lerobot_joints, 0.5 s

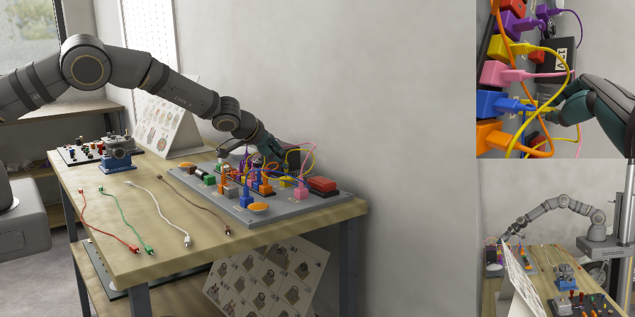R joints 20 60 20 65 27 7 -100, 727 -66 69, 47 -39 -80, 71 71 7, 0, tips 9 30 104, 14 48 106, 6 37 55. Torso joints 578. Base. Camera 137 -942 378, 45 85 -26, 87 -48 -6
{"j1.pos": 20.3, "j2.pos": 59.7, "j3.pos": 20.4, "j4.pos": 65.3, "j5.pos": 27.1, "j6.pos": 7.3, "j7.pos": -99.9, "grip.pos": 0, "thumb_x.pos": 8.8, "thumb_y.pos": 30.4, "thumb_z.pos": 104.5, "index_x.pos": 13.7, "index_y.pos": 47.8, "index_z.pos": 106.3, "middle_x.pos": 5.7, "middle_y.pos": 36.9, "middle_z.pos": 54.8, "t1.pos": 578.2, "forward.pos": 0.0, "left.pos": 0.0, "turn_left.pos": 0.0}

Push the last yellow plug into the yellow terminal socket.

{"j1.pos": 20.3, "j2.pos": 60.2, "j3.pos": 20.6, "j4.pos": 65.1, "j5.pos": 27.0, "j6.pos": 7.1, "j7.pos": -100.1, "grip.pos": 0, "thumb_x.pos": 11.7, "thumb_y.pos": 43.7, "thumb_z.pos": 100.1, "index_x.pos": 16.4, "index_y.pos": 32.4, "index_z.pos": 100.4, "middle_x.pos": 5.7, "middle_y.pos": 37.9, "middle_z.pos": 53.8, "t1.pos": 578.1, "forward.pos": -0.1, "left.pos": 0.0, "turn_left.pos": 0.0}
